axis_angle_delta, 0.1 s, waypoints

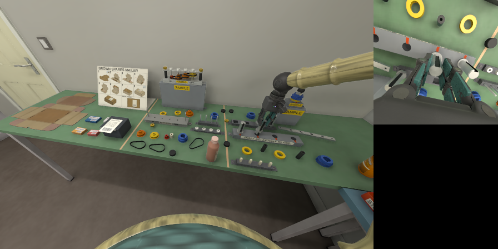R 671 -478 1002, 0 0 -100, 24 97 0, 27. Base. Camera 135 -5 1454, 76 -4 -65, -5 -100 0

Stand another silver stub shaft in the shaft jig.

position: 0.1 -0.1 -0.6; gripper: 2.1
base: 0.0 0.0 0.1
